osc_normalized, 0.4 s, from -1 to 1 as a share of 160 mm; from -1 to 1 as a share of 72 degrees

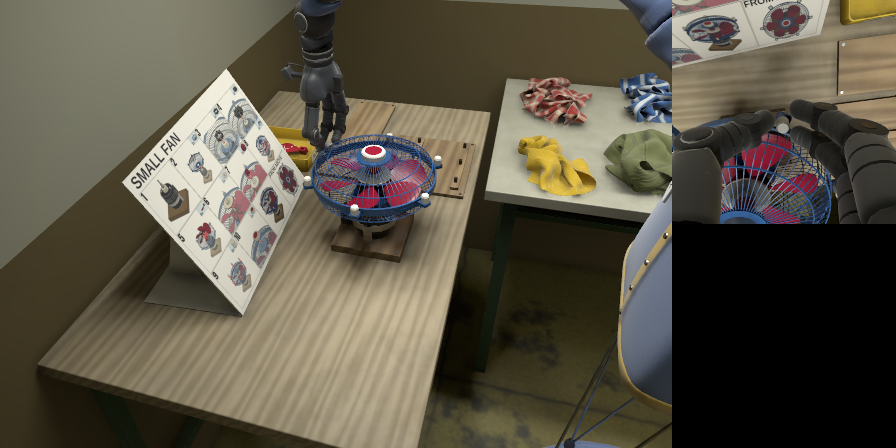R 793 -165 177, 0 -4 -100, -7 -100 4, 14, tips 0 -21 177, 15 15 177, -15 18 178. Base. Camera 316 779 782, 34 -70 -62, -91 -41 -4

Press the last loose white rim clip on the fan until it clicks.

[-0.013, -0.021, 0.084, 0.007, 0.000, 0.000, 0.77, 0.000, 0.000, 0.000, 0.000, 0.020, 0.004, 0.000, 0.007, 0.000, 0.000, 0.000, 0.000]
